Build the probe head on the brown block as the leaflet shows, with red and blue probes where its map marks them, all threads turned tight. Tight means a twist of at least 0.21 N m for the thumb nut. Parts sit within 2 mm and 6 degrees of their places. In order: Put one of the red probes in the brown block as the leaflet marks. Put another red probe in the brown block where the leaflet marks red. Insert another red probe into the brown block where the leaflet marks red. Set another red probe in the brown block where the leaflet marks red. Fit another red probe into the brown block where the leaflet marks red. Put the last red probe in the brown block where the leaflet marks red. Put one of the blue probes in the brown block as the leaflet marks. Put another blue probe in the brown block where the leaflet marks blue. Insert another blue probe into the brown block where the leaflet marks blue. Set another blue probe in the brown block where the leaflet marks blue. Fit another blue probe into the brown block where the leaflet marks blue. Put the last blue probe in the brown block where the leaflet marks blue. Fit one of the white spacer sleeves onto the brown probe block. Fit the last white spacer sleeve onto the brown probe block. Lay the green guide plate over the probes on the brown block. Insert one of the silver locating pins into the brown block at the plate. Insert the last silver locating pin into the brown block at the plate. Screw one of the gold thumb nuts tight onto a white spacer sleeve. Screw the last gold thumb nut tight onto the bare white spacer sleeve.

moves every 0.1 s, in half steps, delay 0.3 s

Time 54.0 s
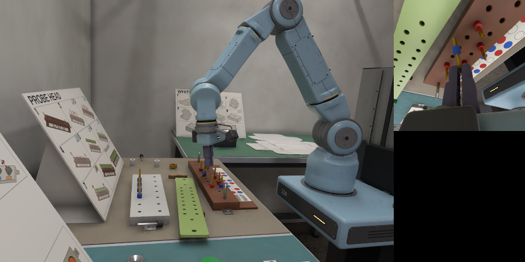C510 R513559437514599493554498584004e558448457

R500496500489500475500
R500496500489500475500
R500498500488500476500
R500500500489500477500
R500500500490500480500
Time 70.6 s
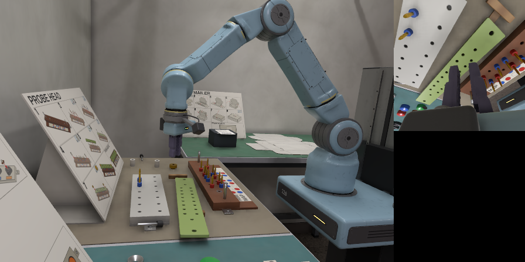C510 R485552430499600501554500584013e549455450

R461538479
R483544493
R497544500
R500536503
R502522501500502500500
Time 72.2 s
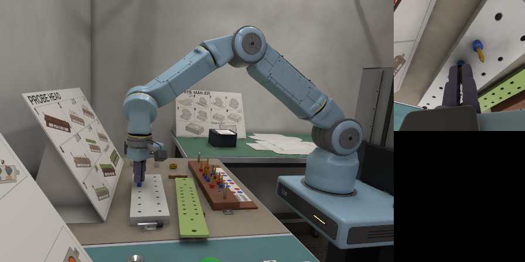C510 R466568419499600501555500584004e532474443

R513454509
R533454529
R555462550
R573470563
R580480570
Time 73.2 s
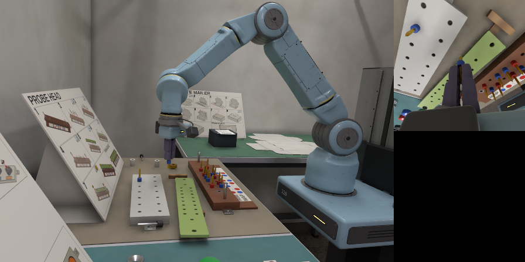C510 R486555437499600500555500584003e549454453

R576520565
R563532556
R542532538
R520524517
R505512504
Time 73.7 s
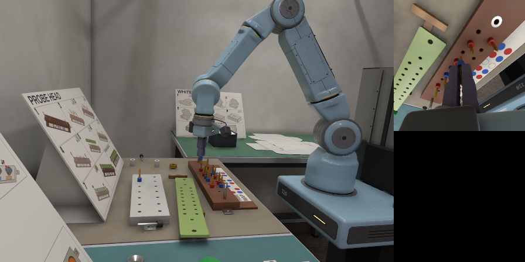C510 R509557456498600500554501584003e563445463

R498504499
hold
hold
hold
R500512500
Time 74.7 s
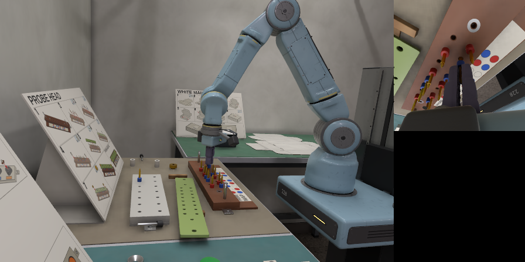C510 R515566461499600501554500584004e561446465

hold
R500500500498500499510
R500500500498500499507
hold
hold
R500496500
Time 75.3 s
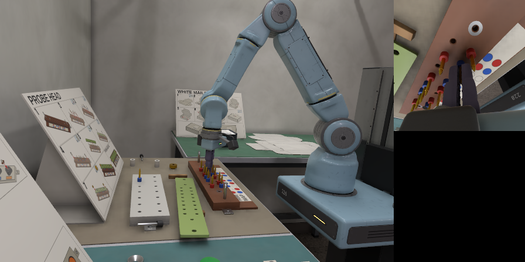C510 R515568461499600500554500584003e558448466

R498472499
R494450495
R477444484
R456452468
R432460453
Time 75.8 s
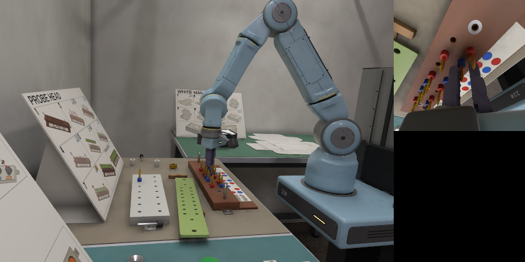C510 R515566461499600500554501584013e560447466

R418470443
R409480439
R406490439
R406500439e436546476
R406508439e434554475
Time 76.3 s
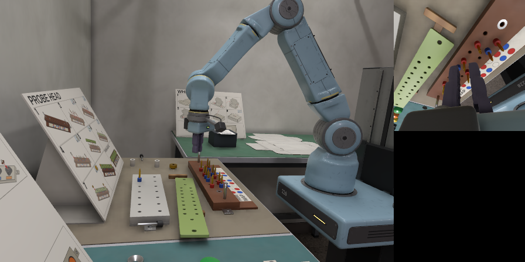C510 R501553452499600500554501584013e560446461

R411518443e435560470
R415526443e436566466
R430534454e445562470
R449538468e456552478
R472542484e471538489
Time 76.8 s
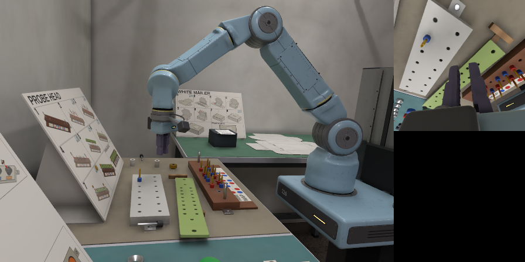C510 R476553435500600500554500584013e543460453

R492544497e482524497
R500538503e489516502
R502530504
R502516501
hold
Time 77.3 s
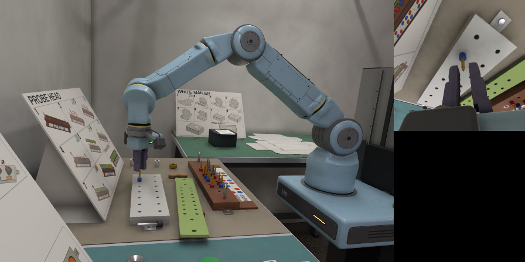C510 R464564428499600500554501584013e532472448

hold
hold
R500500500500502500487
hold
hold
hold
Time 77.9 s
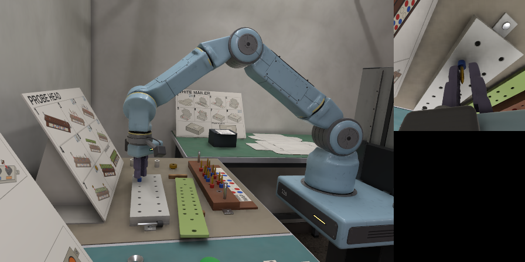C510 R464568428499600500554501584013e531474449

hold
hold
R498488499
R498468499
R508456506
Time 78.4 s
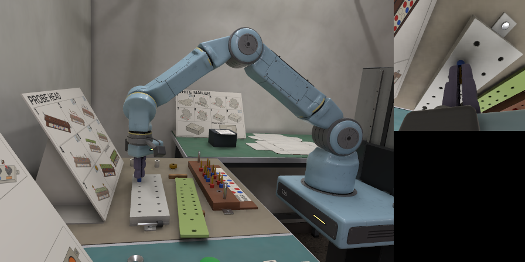C510 R464568428499600500555501584004e531474448

R525458520
R543470539
R558480552
R572490564
R580498570
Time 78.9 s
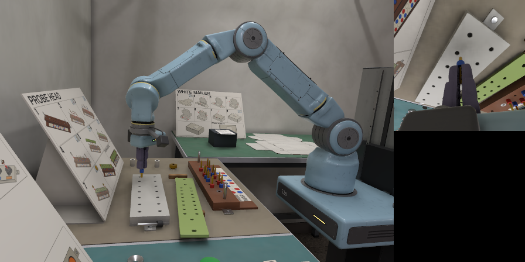C510 R467560430499600500555501584003e535469450

R585504574
R585508574
R583512573
R577514568
R565514557e531480532
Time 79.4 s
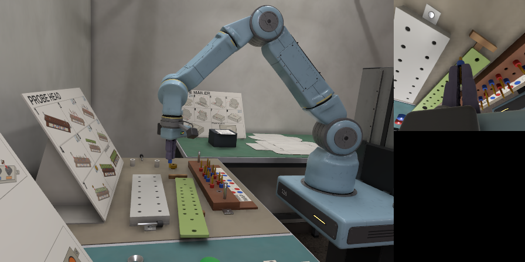C510 R486558447499600499555501584003e548455459

R550512544e524486528
R533508529
R513506512
hold
hold
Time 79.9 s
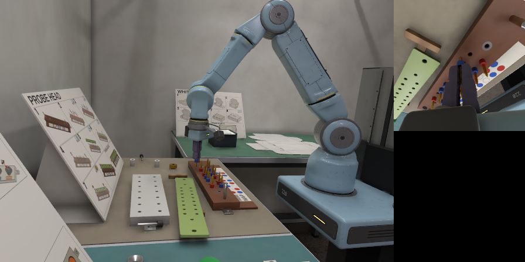C510 R505562464499600500555501584003e558448468

R500500500
hold
hold
R500512500
R500522500
R500524500
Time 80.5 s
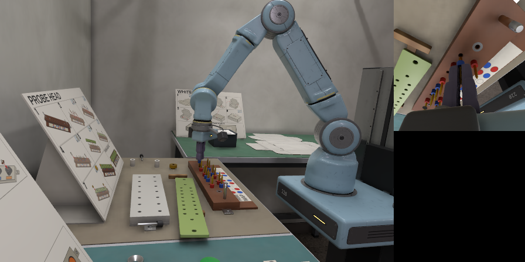C510 R507563466499600500555501584003e558448469

R500522500
R500514500
hold
hold
hold
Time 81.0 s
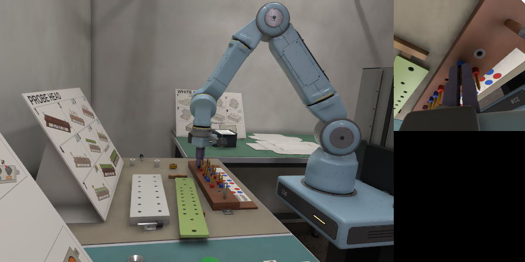C510 R507568466499600500555501584003e555450469

R500500500500498500510
R500500500500498500507
hold
hold
R498486499
R500462497
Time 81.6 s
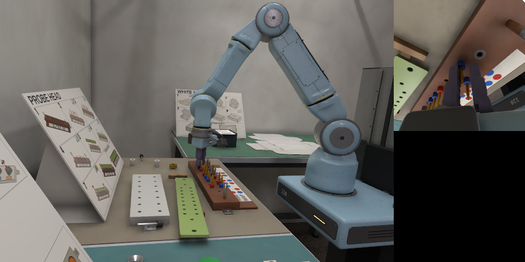C510 R507568466499600500554501584013e555451469

R483452503502498501500
R455462512500492500500
R423480521500486500516
R404496530500482500500
R398510532500480500500
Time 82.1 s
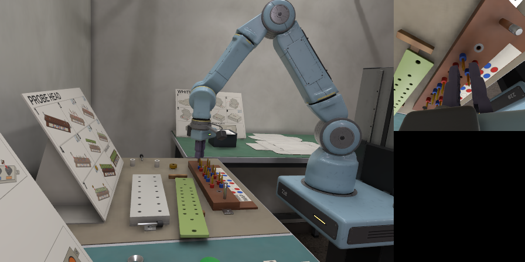C510 R504561466499600500553500585013e558448468

R397522534500478500500
R402528533500480500500
R418532527500484500500
R444530519500490503500
R474524508
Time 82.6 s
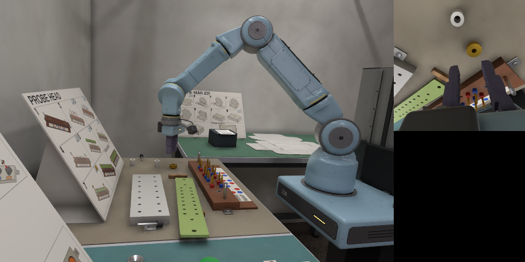C510 R478562474499600500537500593029e545460474

R496514502
R502506501500500500500
hold
hold
hold
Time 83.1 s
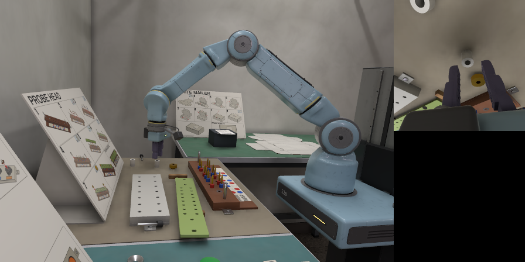C510 R469568477499600500531500595029e536470477

R502514501
R502528501
R500532503
R500526503e493514510
R502514501
hold
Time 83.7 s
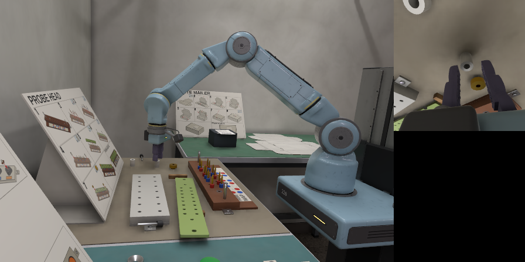C510 R469571478499600500531500595029e535472478

hold
R500500500500500500471
hold
hold
hold
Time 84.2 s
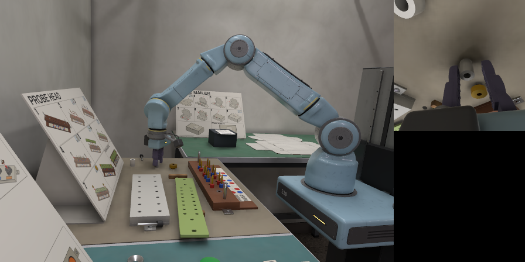C510 R469574478499600500531500595029e534474479

hold
hold
hold
hold
R500492500
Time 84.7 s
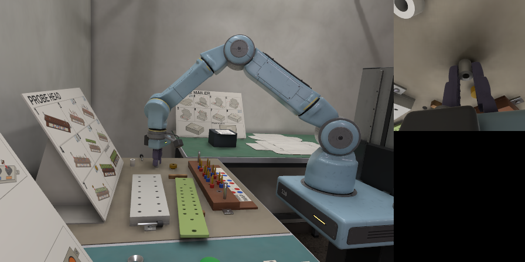C510 R469574478499600500531500595016e534474479

R504482501
R529468504500494500500
R560460506503488500500
R585454509503484500500
R596454510503480500500
R604454514504478498500
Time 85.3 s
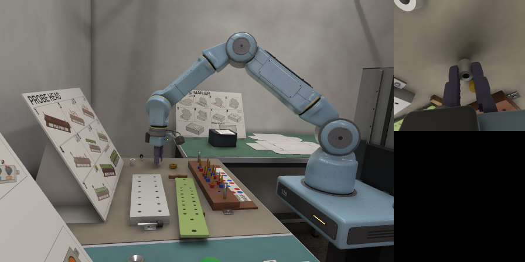C510 R471571478499600500529500596016e537470479

R602456512504478498500
R592466510503482500500
R576478508501486498500
R541496505501492498500
R512508504
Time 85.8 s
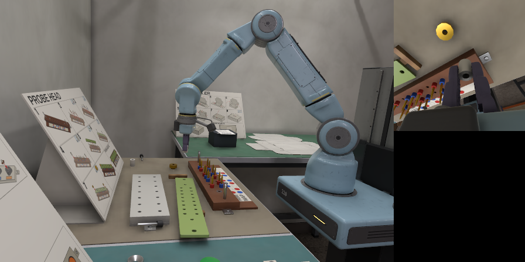C510 R497559481499600504512497599016e557452479

R500508500
hold
hold
hold
R500508500
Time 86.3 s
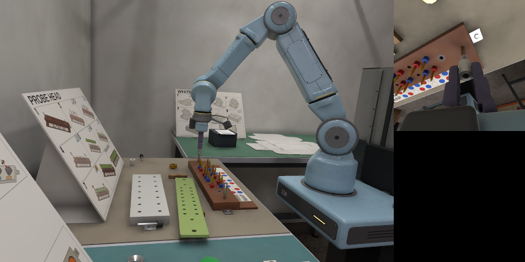C510 R507557483499600504505496600016e564447478

R498516499
R498520499
R500520497
R500522497
R500524497497500500500
R500528497494500501500
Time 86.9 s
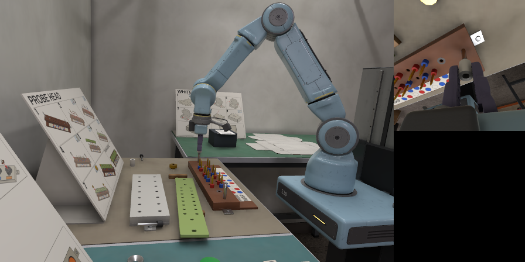C510 R507560483499600505505495600016e562448479

R501528498493500500500
R501526498494500501500e488514523
R501520498497500500500
R501512498497500500500
hold
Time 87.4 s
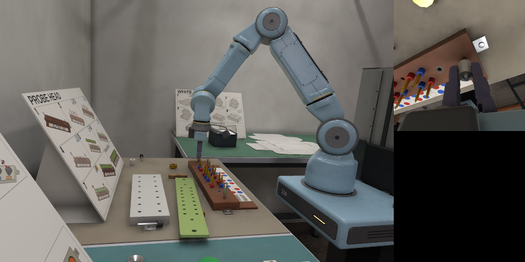C510 R507566483499600502505498600016e558451481

hold
R501500498498500499510
R501500498498500499509
hold
hold
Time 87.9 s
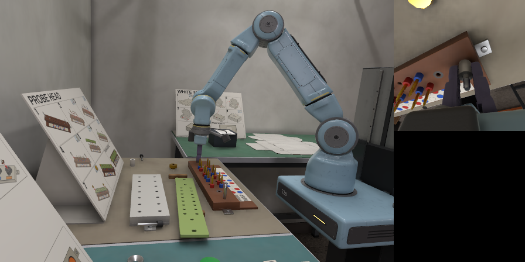C510 R507569483498600500505500600016e557453484

R500496500
R498472499
R495446496
R477444494500498500500
R453456493501494498504
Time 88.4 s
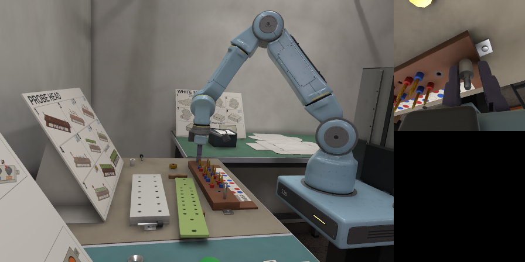C510 R507569482498600500505500600025e557453484

R427472489501488498500
R409482489500486500500
R396496486500486500500
R391508487500488500500
R389518489500488500500
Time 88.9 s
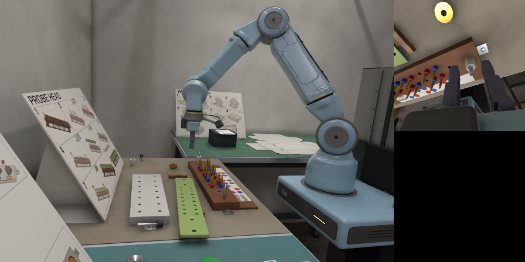C510 R497557481499600500500500600029e558451482

R391522490500486500500
R394528490500486500500
R398532490500488503500
R416532493500490503500
R439528495500492500500
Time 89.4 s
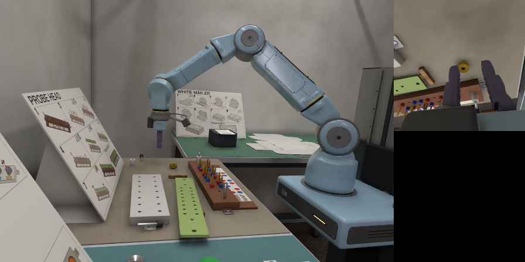C510 R468559478500600500488500599029e540467481

R467524498
R487520501
R499510502500500503500
hold
R500500500
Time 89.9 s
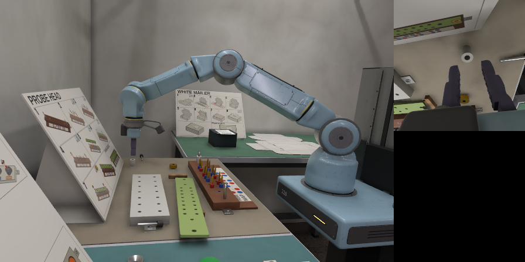C510 R449566476500600500479500598029e526487478

hold
R500502500
R500516500
R499528502
R500532503
